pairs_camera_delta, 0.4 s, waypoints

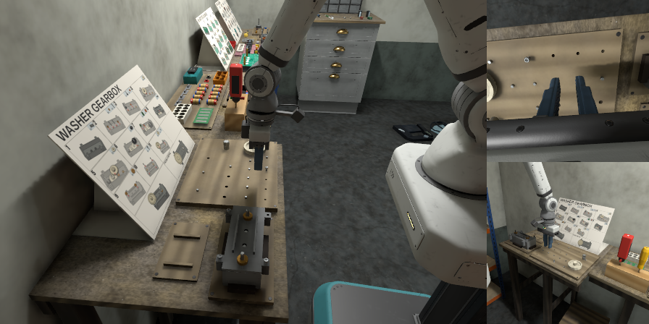R 40 1 781, -1 83 56, -9 56 -82, 20. Base. Camera 517, 1 -82 -57

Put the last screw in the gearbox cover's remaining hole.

position x=+27 y=-9 z=+68 rotation rx=+0.6 ry=+0.2 rz=-0.2 | base forward=+0 left=+0 turn_left=+0.0
